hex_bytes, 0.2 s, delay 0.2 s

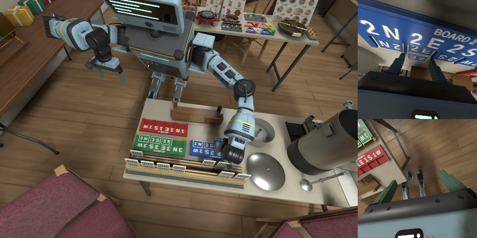R -305 591 637, 0 100 0, -95 0 30, 110. L 292 809 398, 7 77 64, -99 0 11, 62. Base. Camera 833, 5 83 56, 100 -6 0

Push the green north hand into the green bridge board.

8008008008008008000007467F985880A9B481C6FD800800800
